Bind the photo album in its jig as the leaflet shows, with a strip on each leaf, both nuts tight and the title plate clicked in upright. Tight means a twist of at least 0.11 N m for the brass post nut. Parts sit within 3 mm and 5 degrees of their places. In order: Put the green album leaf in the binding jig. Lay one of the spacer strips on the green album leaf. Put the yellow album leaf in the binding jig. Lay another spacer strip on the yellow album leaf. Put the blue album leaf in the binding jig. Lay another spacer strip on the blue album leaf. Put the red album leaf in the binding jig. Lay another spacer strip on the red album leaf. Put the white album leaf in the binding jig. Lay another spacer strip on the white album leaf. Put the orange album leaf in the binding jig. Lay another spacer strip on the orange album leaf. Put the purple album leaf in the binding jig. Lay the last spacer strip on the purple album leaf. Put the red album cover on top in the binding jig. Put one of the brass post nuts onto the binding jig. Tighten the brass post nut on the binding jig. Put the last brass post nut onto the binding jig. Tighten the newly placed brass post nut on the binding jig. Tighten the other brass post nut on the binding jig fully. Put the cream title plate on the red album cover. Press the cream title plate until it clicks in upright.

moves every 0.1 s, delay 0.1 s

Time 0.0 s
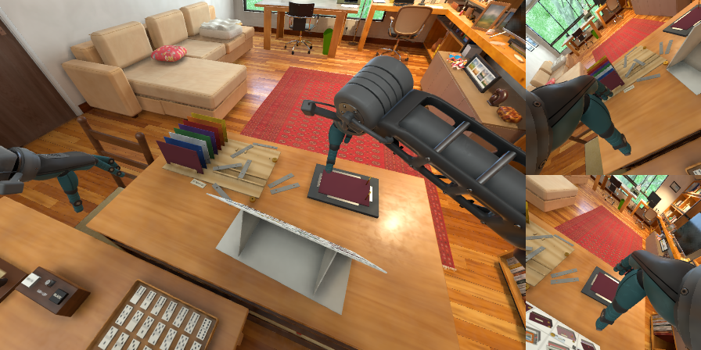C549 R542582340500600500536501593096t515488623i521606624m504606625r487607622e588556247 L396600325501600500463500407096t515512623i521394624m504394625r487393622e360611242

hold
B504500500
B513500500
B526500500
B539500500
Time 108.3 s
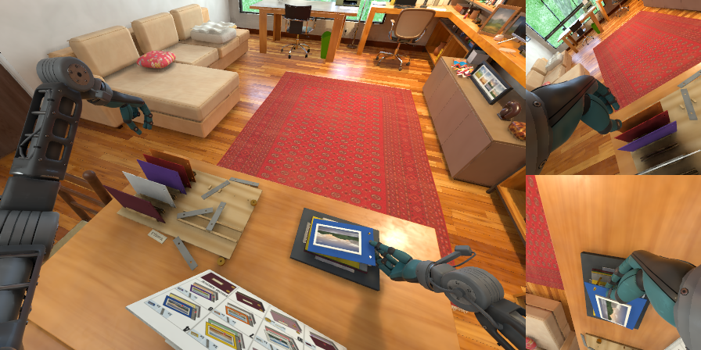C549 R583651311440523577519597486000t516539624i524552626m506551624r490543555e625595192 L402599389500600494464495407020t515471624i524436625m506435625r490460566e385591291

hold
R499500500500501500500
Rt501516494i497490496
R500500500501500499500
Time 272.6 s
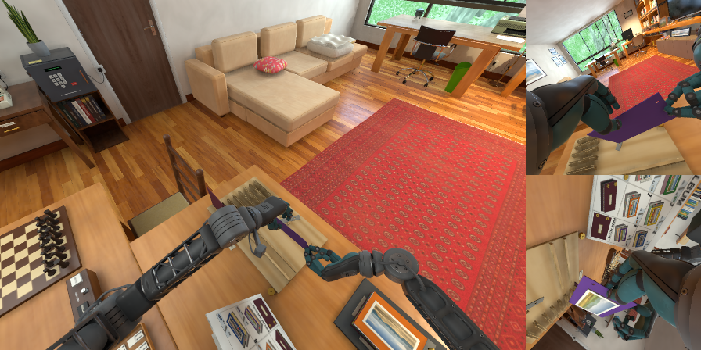C548 R536650308439529573430522432000t515540624i523551625m506552625r490541558e611616208 L516638327534593513439532427020t515470624i524435626m506436625r490458561e412641265

Rm499493496r500501499 Lr500501503
L499497500
L498494499r500500501
Rr500501499 L495489499
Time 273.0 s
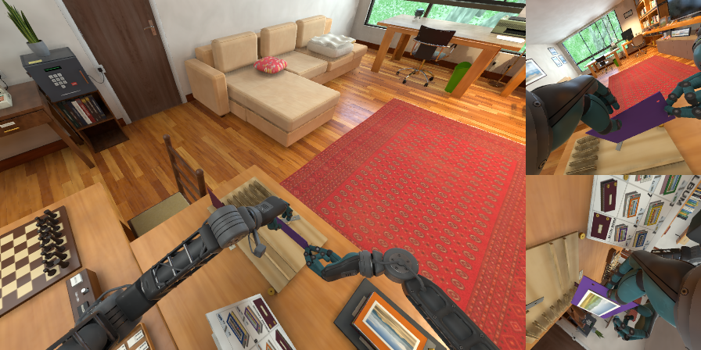C548 R536650308439529573430522432000t515540624i523551625m505552625r490542557e611616208 L516637327534593513439532427020t515470624i524435626m506436625r490460565e412641265

L491485500
R501499495501500499500 L484483505500500502500
R502498488503499497500 L477484511499501503500
R505497476505498494500 L471490518498502505500
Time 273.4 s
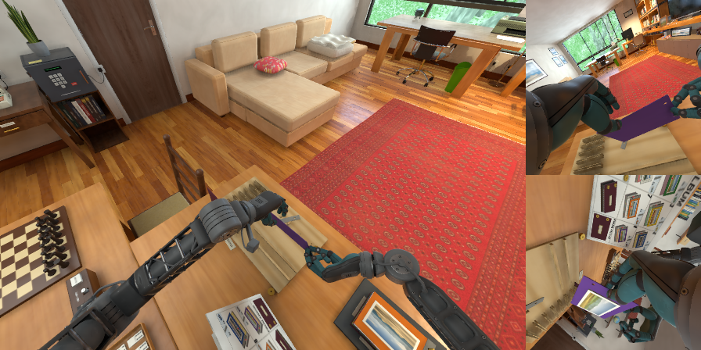C548 R537649307439529574430523433000t515540624i523551625m505552625r490543556e611615207 L511631328532594513439531428020t515470624i524435626m506436625r490459566e410639267

R508496465507498491500 L465496524497502506500
R512495455509497488500 L461499528497502507500
R515495450511496486500 L459501529497502507500
R520496449511496485500 L458501530497502507500e483484508
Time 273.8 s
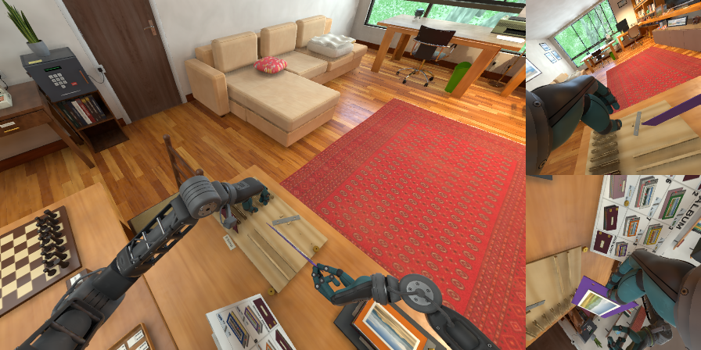C548 R541648291441530575437540434000t515540624i523551625m505552625r490543556e618609195 L495630338524597509434523429020t515470624i524435626m506436625r490459566e402633272

R524497450511496485500 L458502530497502507500e485485508
R529499452511496485500 L459502530497502508500e487484510
R532501455511496486500 L459502531497503508500
R536503459511496486500 L458501531497503508500
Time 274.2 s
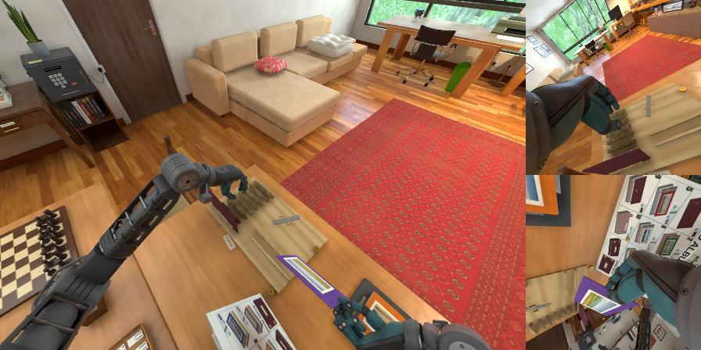C548 R551647271443530577452563439000t515539624i523551625m505552625r490543556e625594174 L478630350514599504429513430020t515470624i524435626m506436625r490459566e395626275

R539505461510496485500 L459501530497502507500
R542506464510496485500 L464502526498501506500
R545507468511495485500 L470502522498501505500
R548509473511495485500 L479501515499501504500
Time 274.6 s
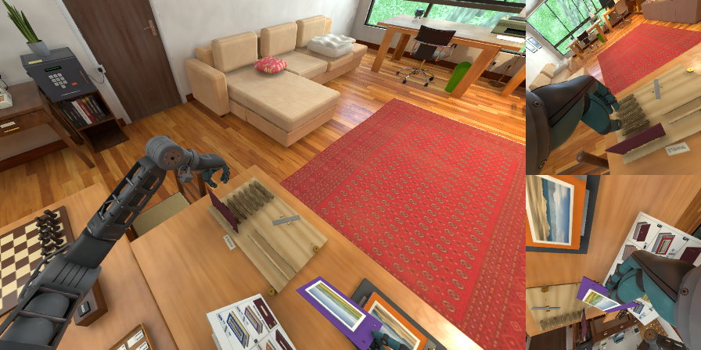C548 R568649255446530578470580448000t515539624i523551625m505552625r490543556e625573157 L462631362506600500426504433020t515470624i524435626m506436625r490459566e392619279

R549511477511496485500e489472479 L487500509499501503500
R550512480511496485500e490481483 L494500504
R552513484511496485500
R553515489510496485500
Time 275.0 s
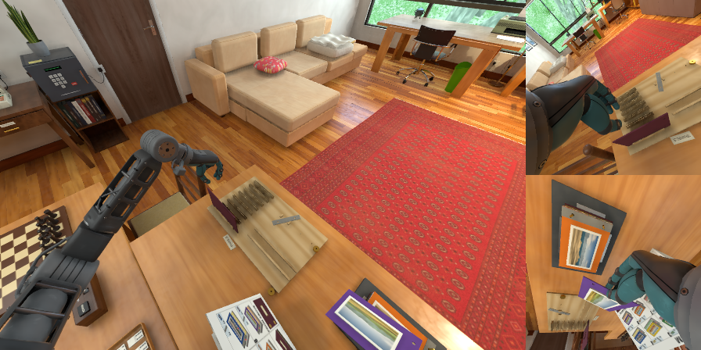C548 R588654246447529580492592461000t515539624i523551625m505552625r490543556e621560149 L457631365502600498425500434020t515470624i524435626m506436625r490459566e392617281

R552516493510496485500
R546517496510497487500
R538518499508498489500
R526519500506498492500
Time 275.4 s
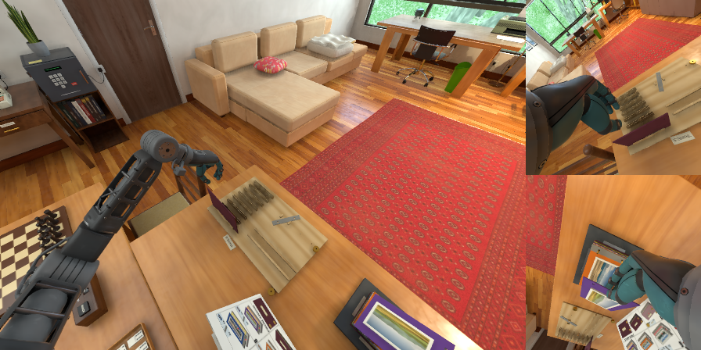C548 R609661244449527581512596475000t515539624i523551625m505552624r490543556e620560146 L457632365502600498425500433020t515470624i524435626m506436625r490459566e391617281

R516518501503499495500
R507514500501500498500t501515494m500494497
R502509500
hold
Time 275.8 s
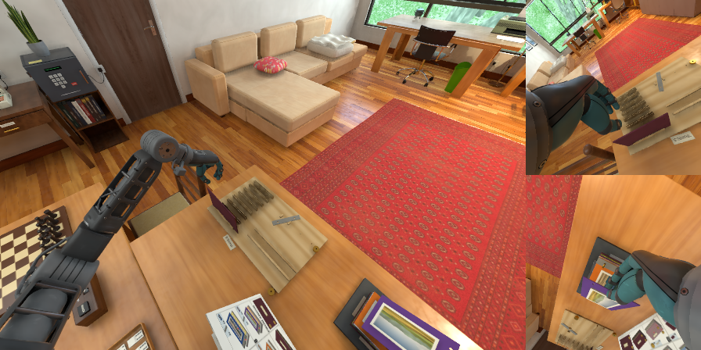C548 R615667244449527582518596479000t515539624i523551625m505552624r490543556e621565148 L457632365502600498425500433020t515470624i524435626m506436625r490459566e391617281

hold
R500500500
hold
hold
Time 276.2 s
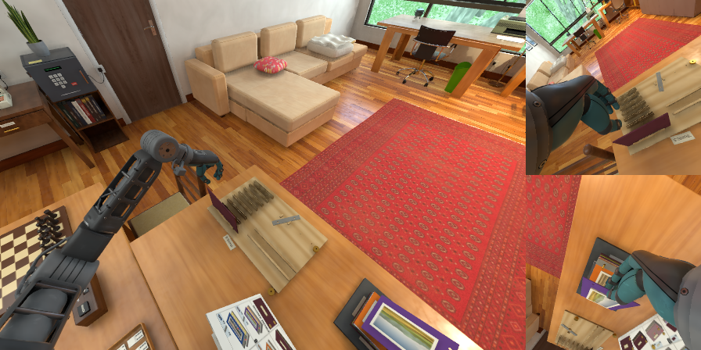C548 R615668244449527582518596479000t515539624i523551625m506552624r490543556e621566148 L457632365502600498425500433020t515470624i524435626m506436625r490459566e391617281

R500503500500499499500
R500506500499499498500
R500512500497499497500
R500516500495499496500
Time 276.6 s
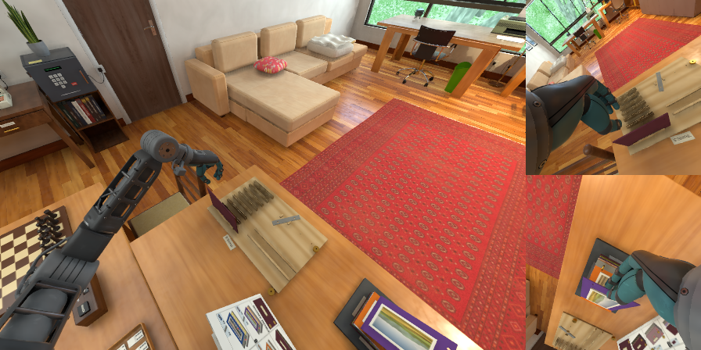C548 R615670244449529581520596479000t515539624i523551625m506552624r490543556e622566149 L457632365502600498425500433020t515470624i524435626m506436625r490459566e391617281

R500517501494499495500
R499516501494499495500
R499515500494500495500
R499513500495500495500
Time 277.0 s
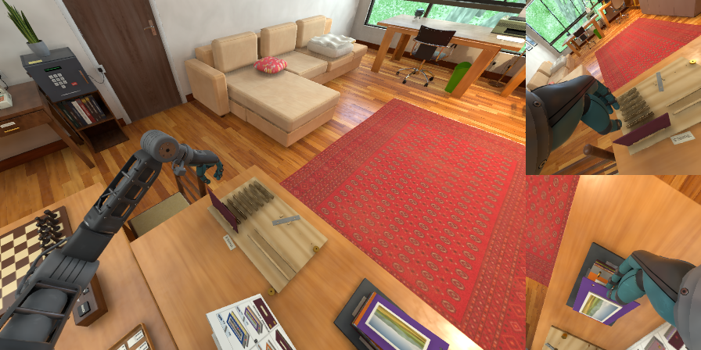C548 R615677244450539577527592471000t515539624i523551626m506552625r490543556e623569152 L457632365502600498425500433020t515470624i524435626m506436625r490459566e391617281

R500509500496500497500
R500505501498500498500
R500503500
R500502500499500499500
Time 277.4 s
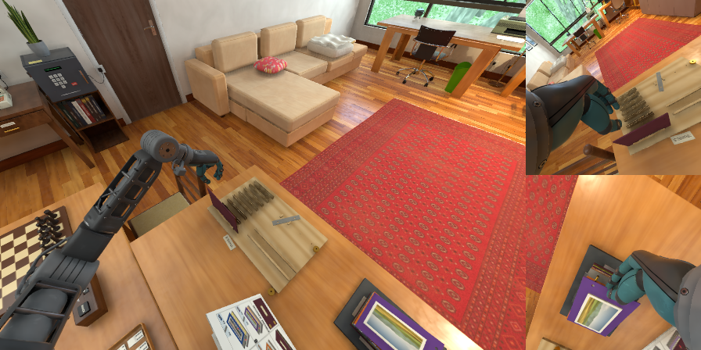C548 R615681244452545576531589467000t515540623i523552626m506552625r490543556e624571154 L457632365502600498425500433020t515470624i524435626m506436625r490459566e391617281

hold
hold
hold
R500501499t500514495i498490496
R501502498499501499500
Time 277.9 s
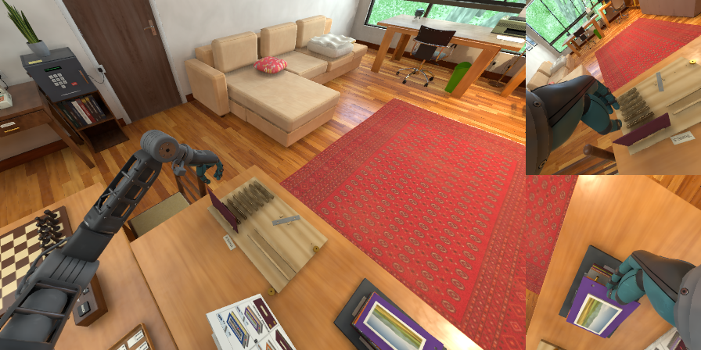C548 R615681244452545575531589466000t515540623i523552626m506552625r490543556e624572154 L457632365502600498425500433020t515470624i524435626m506436625r490459566e391617281

R501502498
R501502499500501499500
R501501499
hold
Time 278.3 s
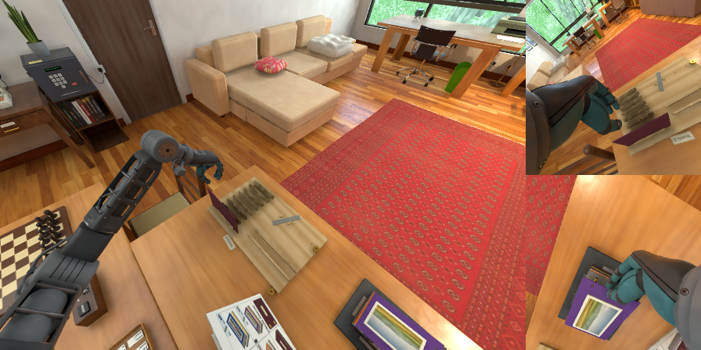C548 R615682243454546575532588465000t515540624i524552626m506552625r490543556e624572155 L457632365502600498425500433020t515470624i524435626m506436625r490459566e391617281

hold
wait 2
R501501500499501500500
hold
R500501500499501501500
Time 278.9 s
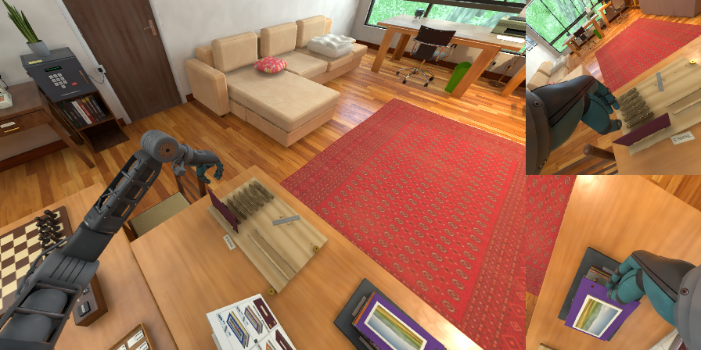C548 R616682243454547576532588465000t515540624i524552626m506552625r490543556e624572155 L457632365502600498425500433020t515470624i524435626m506436625r490459566e391617281

R500502500
R500503500499501501500
R500504500
R500504500
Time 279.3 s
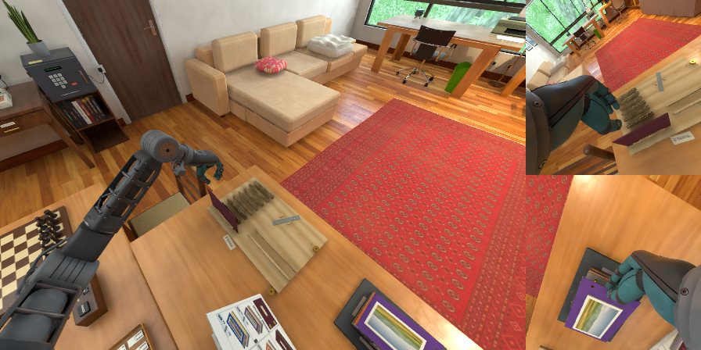C548 R616683243455547576530588463000t515540624i524552626m506552625r490543556e624573155 L457632365502600498425500433020t515470624i524435626m506436625r490459566e391617281

R500505500
R500505500
R500499500
Rt501515494m500495498
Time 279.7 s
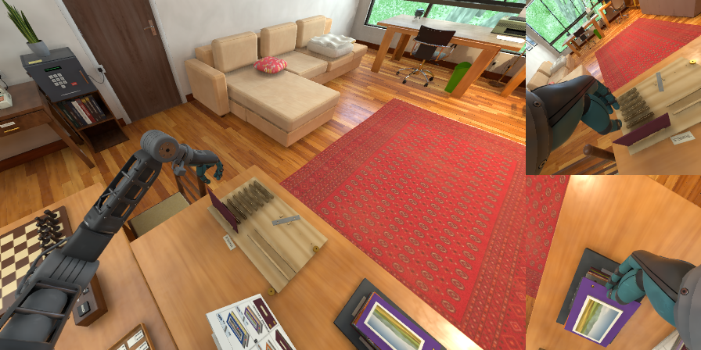C548 R616685243455547576530588463000t515539624i524552626m506551624r490543556e624574156 L457632365502600498425500433020t515470624i524435626m506436625r490459566e391617281

R500498500
hold
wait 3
R500499500
R500497500
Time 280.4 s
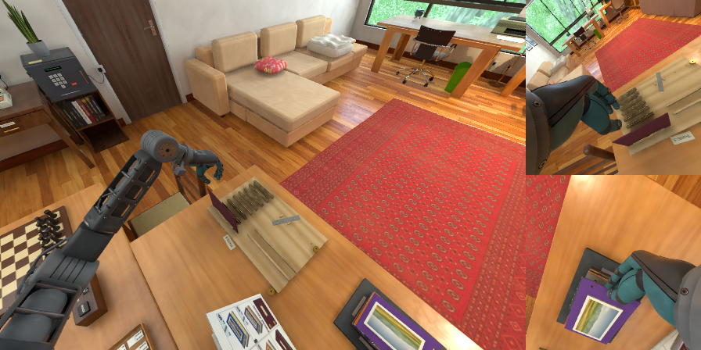C548 R616684243455547576530588463000t515540623i524552626m506552625r490543556e624573155 L457632365502600498425500433020t515470624i524435626m506436625r490459566e391617281

R500496500
hold
R501498500
hold
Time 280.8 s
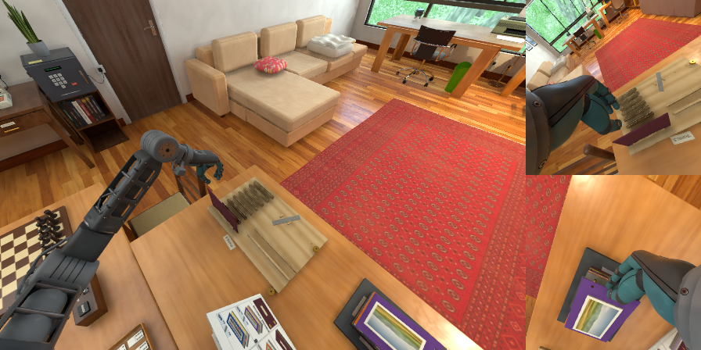C548 R616683243455547576530588463000t515540623i524552626m506552625r490543556e624573155 L457632365502600498425500433020t515470624i524435626m506436625r490459566e391617281

hold
R500499500
hold
hold
hold
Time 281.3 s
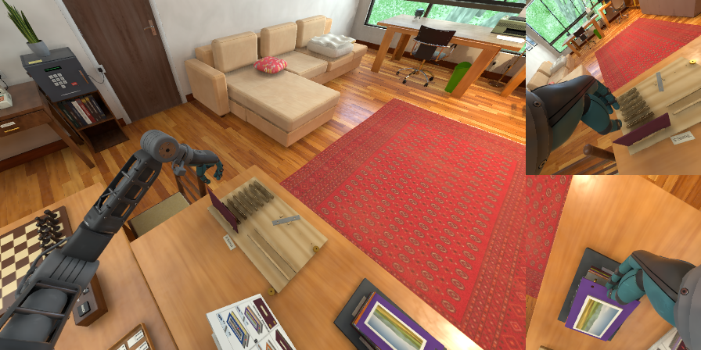C548 R616682243455547576530588463000t515540623i524552626m506552625r490543556e624572155 L457632365502600498425500433020t515470624i524435626m506436625r490459566e391617281

hold
R500501500
R500502500499501501500
R499503500t502513495i497489495m500493496
R500504501
R500505500
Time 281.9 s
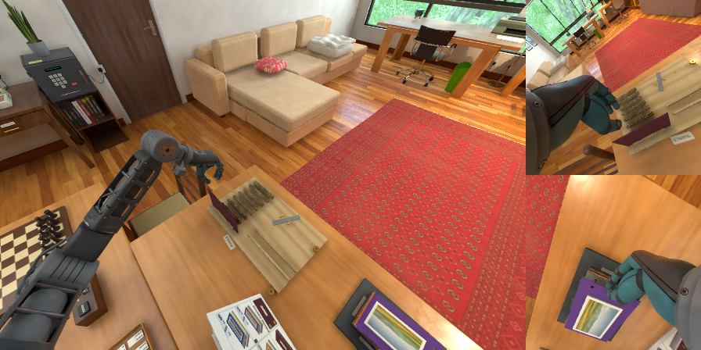C548 R616683243455547576529588462000t515540623i524551626m506552625r490543556e624573155 L457632365502600498425500433020t515470624i524435626m506436625r490459566e391617281

R500505500
R500505500
hold
R500502500
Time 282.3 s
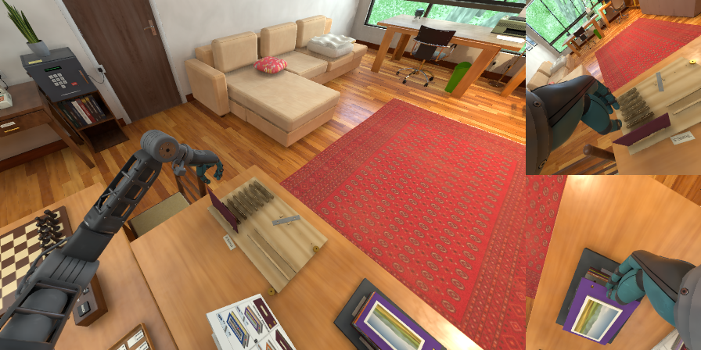C548 R616685243455547576528588462000t515539624i523551625m507552625r490543556e625574156 L457632365502600498425500433020t515470624i524435626m506436625r490459566e391617281

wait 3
Rt501507498i499495498m499497499
Rt500499500i500499500m500499500
Rt500498500i500502500m500502500
Rt500496500i500504500m500504499
Rt500495500i501511501m500508499r500499502
Rt500494500i500508499m500507500r500499505
